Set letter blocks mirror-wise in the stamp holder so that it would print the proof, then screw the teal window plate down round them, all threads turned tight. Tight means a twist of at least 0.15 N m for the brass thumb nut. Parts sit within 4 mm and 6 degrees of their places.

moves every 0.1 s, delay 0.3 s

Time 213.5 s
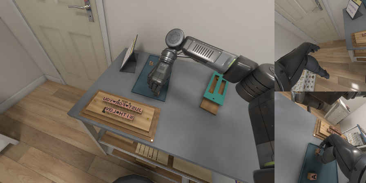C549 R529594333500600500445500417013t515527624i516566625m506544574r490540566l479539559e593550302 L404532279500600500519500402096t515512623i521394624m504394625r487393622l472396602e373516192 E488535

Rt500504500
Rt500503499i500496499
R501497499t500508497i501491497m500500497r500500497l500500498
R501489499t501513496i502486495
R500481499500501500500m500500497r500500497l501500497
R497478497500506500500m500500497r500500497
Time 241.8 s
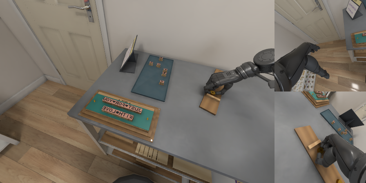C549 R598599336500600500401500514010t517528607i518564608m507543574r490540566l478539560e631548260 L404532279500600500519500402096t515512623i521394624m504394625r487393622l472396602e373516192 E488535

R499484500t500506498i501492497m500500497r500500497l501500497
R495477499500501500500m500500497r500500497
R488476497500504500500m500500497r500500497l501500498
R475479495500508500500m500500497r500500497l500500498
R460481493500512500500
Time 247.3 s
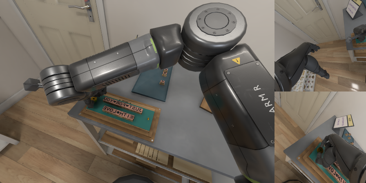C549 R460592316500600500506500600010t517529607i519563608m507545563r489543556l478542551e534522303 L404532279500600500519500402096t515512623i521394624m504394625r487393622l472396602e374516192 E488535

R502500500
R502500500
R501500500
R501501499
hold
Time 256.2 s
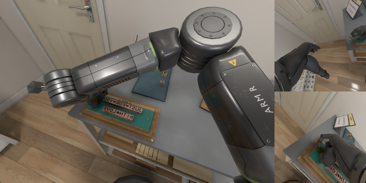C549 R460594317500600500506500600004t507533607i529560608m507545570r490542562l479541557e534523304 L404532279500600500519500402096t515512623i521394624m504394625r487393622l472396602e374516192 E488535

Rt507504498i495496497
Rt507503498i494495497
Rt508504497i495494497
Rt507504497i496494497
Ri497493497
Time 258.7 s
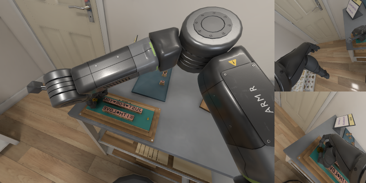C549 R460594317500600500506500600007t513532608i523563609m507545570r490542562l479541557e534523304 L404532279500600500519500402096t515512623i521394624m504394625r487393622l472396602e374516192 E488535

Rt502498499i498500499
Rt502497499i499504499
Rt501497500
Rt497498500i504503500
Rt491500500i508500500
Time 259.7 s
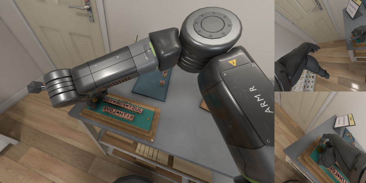C549 R460594317500600500506500600012t508528607i528566608m507545570r490542562l479541557e534523304 L404532279500600500519500402096t515512623i521394624m504394625r487393622l472396602e374516192 E488535

Rt506506499i496493498
Ri497495498
Rt506504499i496495498
Rt506504498i495496497
Rt507504498i494496497
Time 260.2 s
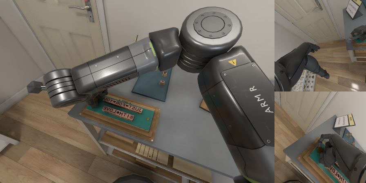C549 R460594317500600500506500600004t507533607i528560608m507545570r490542562l479541557e534523304 L404532279500600500519500402096t515512623i521394624m504394625r487393622l472396602e374516192 E488535

Rt508504497i495495497
Rt508504497i495494497
Rt507504497i496494497
hold
Rt502498499i498499499
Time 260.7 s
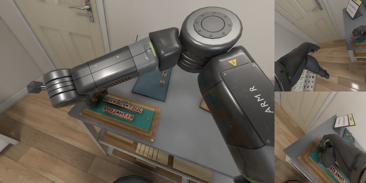C549 R460594317500600500506500600007t514531607i522564609m507545570r490542562l479541557e534523304 L404532279500600500519500402096t515512623i521394624m504394625r487393622l472396602e374516192 E488535

Rt502497499i499502499
Rt502496500i499504500
Rt499498500i502503500
Rt493499500i506501500
Rt489502500i511498500
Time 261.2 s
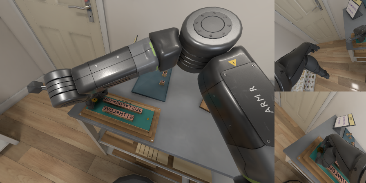C549 R460594317500600500506500600012t519528606i517565608m507545570r490542562l479541557e534523304 L404532279500600500519500402096t515512623i521394624m504394625r487393622l472396602e374516192 E488535

Rt488503500i511496500
Rt493504500i507495500
Rt499505500i501494499
Rt503507499i496493498
Rt505508499i495493498
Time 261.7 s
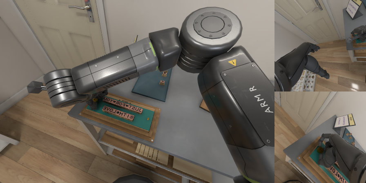C549 R460594317500600500506500600011t507529607i530564608m507545570r490542562l479541557e534523304 L404532279500600500519500402096t515512623i521394624m504394625r487393622l472396602e374516192 E488535

Rt505505499
Ri496495498
Rt506504498i495496497
Rt507504497i495496497
Rt508504497i495495497
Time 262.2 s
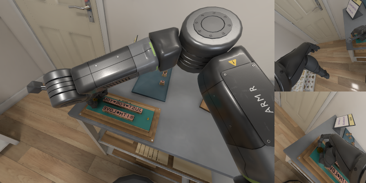C549 R460594317500600500506500600004t507533607i528560608m507545570r490542562l479541557e534523304 L404532279500600500519500402096t515512623i521394624m504394625r487393622l472396602e374516192 E488535

Rt508504497i495495497
Rt507504497i495494497
Rt505504497
Rt504505497
Rt502498499i499501499
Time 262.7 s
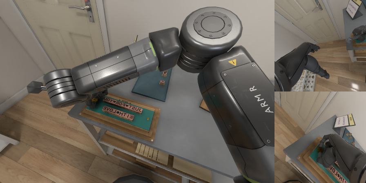C549 R460594317500600500506500600008t516531607i521564609m507545570r490542562l479541557e534523304 L404532279500600500519500402096t515512623i521394624m504394625r487393622l472396602e374516192 E488535

Rt502497499i499504499
Rt500497500i500504500
Rt495498500i504502500
Rt490500500i509499500
Rt487502500i511497500
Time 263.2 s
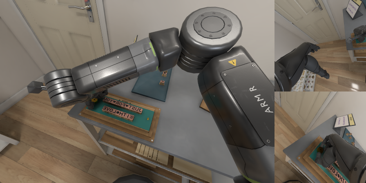C549 R460594317500600500506500600012t520528606i518566608m507545570r490542562l479541557e534523304 L404532279500600500519500402096t515512623i521394624m504394625r487393622l472396602e374516192 E488535

Rt491503500i509496500
Rt496505500i503495500
Rt502507499i498493498
Rt505508499i495492498
Rt505505499
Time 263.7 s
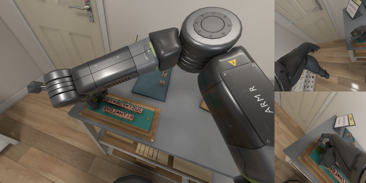C549 R460594317500600500506500600010t506529607i530564608m507545570r490542562l479541557e534523304 L404532279500600500519500402096t515512623i521394624m504394625r487393622l472396602e374516192 E488535

Rt505504499
Rt506504498i496495497
Rt507504498i495496497
Rt507503497i494496497
Rt508503497i495495497
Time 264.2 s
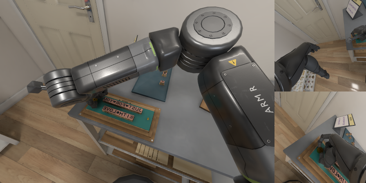C549 R460594317500600500506500600005t508533607i528560608m507545570r490542562l479541557e534523304 L404532279500600500519500402096t515512623i521394624m504394625r487393622l472396602e374516192 E488535

Rt507504497i495494497
Rt506504497i496493497
Rt505504497i497493497
Rt502498499i498500499
Rt502497500i499503500
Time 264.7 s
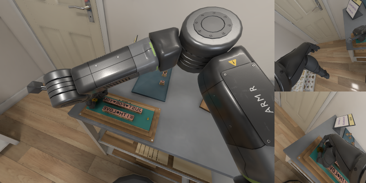C549 R460594317500600500506500600008t516531607i520564609m507545570r490542562l479541557e534523304 L404532279500600500519500402096t515512623i521394624m504394625r487393622l472396602e374516192 E488535

Rt501497500i500504500
Rt498498500i503503500
Rt493499500i508500500
Rt488501500i511497500
Rt488503500i510496500
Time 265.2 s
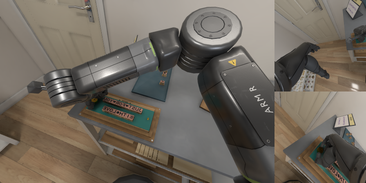C549 R460594317500600500506500600013t519527607i517567608m507545570r490542562l479541557e534523304 L404532279500600500519500402096t515512623i521394624m504394625r487393622l472396602e374516192 E488535

Rt493504499i505495499
Rt500506499i499494498
Rt505508499i496492498
Rt506506499i496493498
hold
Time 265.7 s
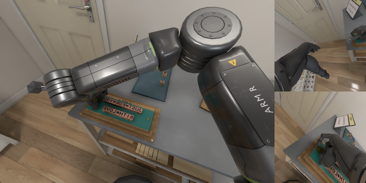C549 R460594317500600500506500600008t505530606i530563608m507545570r490542562l479541557e534523304 L404532279500600500519500402096t515512623i521394624m504394625r487393622l472396602e374516192 E488535

Rt506504499i496496498
Ri495496498
Rt507503498i494496498
Rt508503497i495495497
Rt508503497i495495497
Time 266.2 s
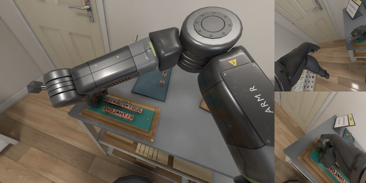C549 R460594317500600500506500600005t509533607i528561608m507545570r490542562l479541557e534523304 L404532279500600500519500402096t515512623i521394624m504394625r487393622l472396602e374516192 E488535

Rt507504497i495494497
Rt506504498
Rt503498500i497499499
Rt502498499i499501499
Rt502497499i500504499
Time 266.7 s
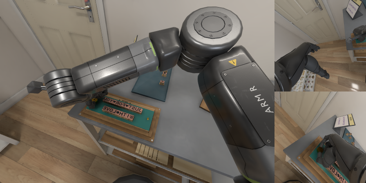C549 R460594317500600500506500600008t517531607i519564609m507545570r490542562l479541557e534523304 L404532279500600500519500402096t515512623i521394624m504394625r487393622l472396602e374516192 E488535

Rt500497500i501503500
Rt495498500i506502500
Rt489501500i510499500
Rt487503500i511496500
Rt491503500i507495500
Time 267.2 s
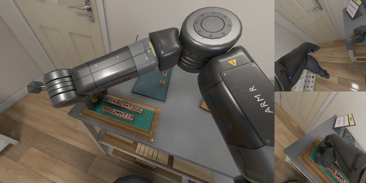C549 R460594317500600500506500600014t519527607i518567608m507545570r490542562l479541557e534523304 L404532279500600500519500402096t515512623i521394624m504394625r487393622l472396602e374516192 E488535

Rt498505499i502494499
Rt503507499i497493498
Rt505508499i495492498
Rt505505500i496495499
Rt505504499
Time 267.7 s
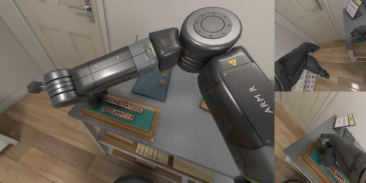C549 R460594317500600500506500600007t506531606i530561607m507545570r490542562l479541557e534523304 L404532279500600500519500402096t515512623i521394624m504394625r487393622l472396602e374516192 E488535

Rt507504498i496496497
Rt507503498i495496497
Rt507503498i494496497
Rt507503497i494495497
Rt507504497i495494497
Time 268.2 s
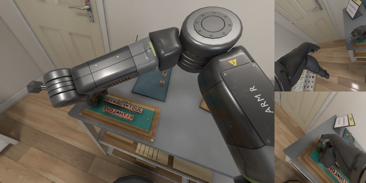C549 R460594317500600500506500600005t509532607i527561608m507545570r490542562l479541557e534523304 L404532279500600500519500402096t515512623i521394624m504394625r487393622l472396602e374516192 E488535

Rt506504497
Rt505504497i498493497
Rt503498499i499500499
Rt502497500i499503500
Rt501497500i500504500
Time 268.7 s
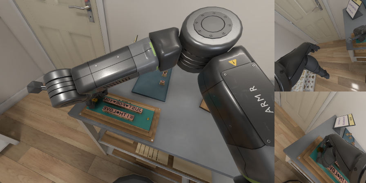C549 R460594317500600500506500600009t517530607i519564609m507545570r490542562l479541557e534523304 L404532279500600500519500402096t515512623i521394624m504394625r487393622l472396602e374516192 E488535

Rt497498500i504503500
Rt491500500i508500500
Rt487502500i511497500
Rt489502500i510496500
Rt495504500i504495499
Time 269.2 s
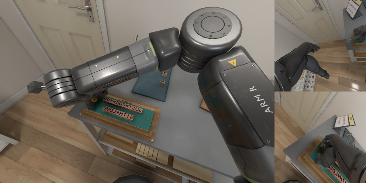C549 R460594317500600500506500600014t517527607i520568608m507545570r490542562l479541557e534523304 L404532279500600500519500402096t515512623i521394624m504394625r487393622l472396602e374516192 E488535

Rt502506499i499493498
Rt505508499i495492498
Rt506506499
hold
Rt506504498i496495497
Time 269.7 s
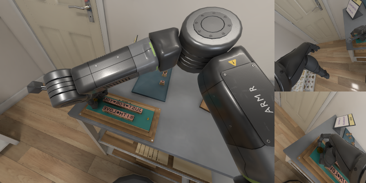C549 R460594317500600500506500600005t507532606i529560607m507545570r490542562l479541557e534523304 L404532279500600500519500402096t515512623i521394624m504394625r487393622l472396602e374516192 E488535

Rt506504498i495496497
Rt507503498i495496497
Rt508503497i495495497
Rt507504497i495494497
Rt506504497i495494497
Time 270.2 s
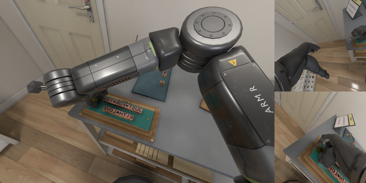C549 R460594317500600500506500600006t510532607i526562609m507545570r490542562l479541557e534523304 L404532279500600500519500402096t515512623i521394624m504394625r487393622l472396602e374516192 E488535

Rt506504497
Rt503498500i498499500
Rt502497500i499502500
Rt501496500i499504500
Rt499498499i502503499
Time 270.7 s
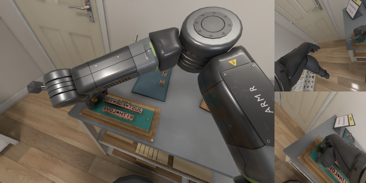C549 R460594317500600500506500600009t517530607i518564608m507545570r490542562l479541557e534523304 L404532279500600500519500402096t515512623i521394624m504394625r487393622l472396602e374516192 E488535

Rt494499500i507501500
Rt489501500i511498500
Rt488503500i511496500
Rt492504500i506495500
Rt498506500i500494499
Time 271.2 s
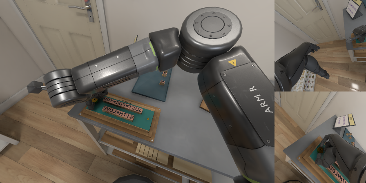C549 R460594317500600500506500600014t515527607i522567608m507545570r490542562l479541557e534523304 L404532279500600500519500402096t515512623i521394624m504394625r487393622l472396602e374516192 E488535

Rt503508499i496492498
Rt505508498i495492497
Rt505504499i496495498
Rt506504499
Rt507503498i496496497
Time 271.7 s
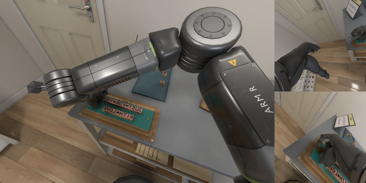C549 R460594317500600500506500600004t507533607i529560608m507545570r490542562l479541557e534523304 L404532279500600500519500402096t515512623i521394624m504394625r487393622l472396602e374516192 E488535

Rt507504497i495496497
Rt508503497i495496497
Rt508503497i495495497
Rt507504497i496494497
Ri496493497
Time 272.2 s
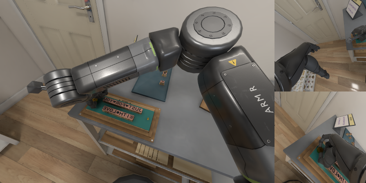C549 R460594317500600500506500600006t511532607i525563609m507545570r490542562l479541557e534523304 L404532279500600500519500402096t515512623i521394624m504394625r487393622l472396602e374516192 E488535

Rt505505497
Rt502498499i498501499
Rt502497499i499504499
Rt500497500i500504500
Rt496498500i505502500
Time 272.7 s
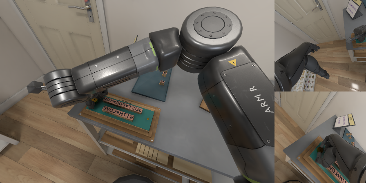C549 R460594317500600500506500600009t518530607i518564608m507545570r490542562l479541557e534523304 L404532279500600500519500402096t515512623i521394624m504394625r487393622l472396602e374516192 E488535

Rt490500500i509499500
Rt488502500i512496500
Rt490503500i508495500
Rt496504500i503495499
Rt502507499i498493498
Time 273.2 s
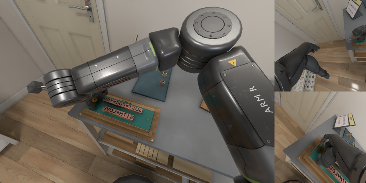C549 R460594317500600500506500600013t512527606i524567608m507545570r490542562l479541557e534523304 L404532279500600500519500402096t515512623i521394624m504394625r487393622l472396602e374516192 E488535

Rt505508499i496492498
Rt505506499i496494499
Rt505504499
Rt506504498i496496497
Rt507503498i495496497
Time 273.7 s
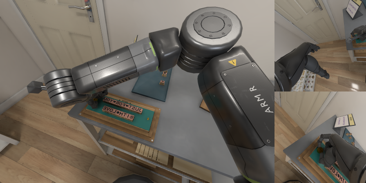C549 R460594317500600500506500600004t507533607i529560608m507545570r490542562l479541557e534523304 L404532279500600500519500402096t515512623i521394624m504394625r487393622l472396602e374516192 E488535

Rt507503497i494496497
Rt508503497i494495497
Rt508503497i495494497
Ri496493497
Rt505504497
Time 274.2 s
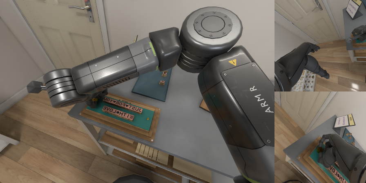C549 R460594317500600500506500600006t511532607i525563609m507545570r490542562l479541557e534523304 L404532279500600500519500402096t515512623i521394624m504394625r487393622l472396602e374516192 E488535

Rt502498499i498499499
Rt502497499i499503499
Rt502497500i500504500
Rt498498500i503503500
R501499499t492499500i507500500
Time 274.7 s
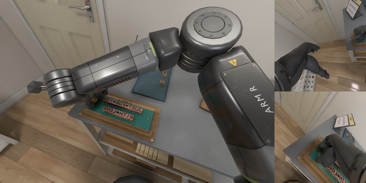C549 R460594317500600500506500600010t518529607i518564608m507545570r490542562l479541557e534523304 L404532279500600500519500402096t515512623i521394624m504394625r487393622l472396602e374516192 E488535

Rt488501500i511497500
Rt488503500i510496500
Rt494504500i506495500
Rt500506500i499494499
Rt505508499i496492498
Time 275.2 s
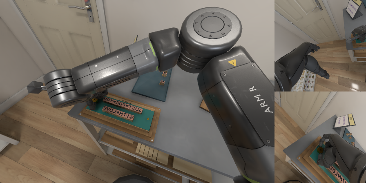C549 R460594317500600500506500600013t512527606i525567608m507545570r490542562l479541557e534524304 L404532279500600500519500402096t515512623i521394624m504394625r487393622l472396602e374516192 E488535

Rt506506499i496493498
Ri497495498
Rt506504499i496496498
Rt506504498i495496497
Rt507504498i495496497
